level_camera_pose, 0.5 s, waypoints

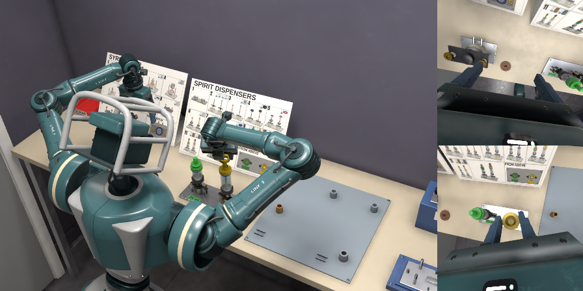R -60 1068 1285, 10 87 48, 98 -1 -18, 35. L -362 1054 1522, 0 100 0, 85 0 -53, 110. Base. Camera 2175, -5 62 78, 100 7 0
R485767571510587548598499482035 L410764631500600500585500447110 B500500500

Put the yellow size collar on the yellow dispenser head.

R485775571510587548598499482031 L410763631
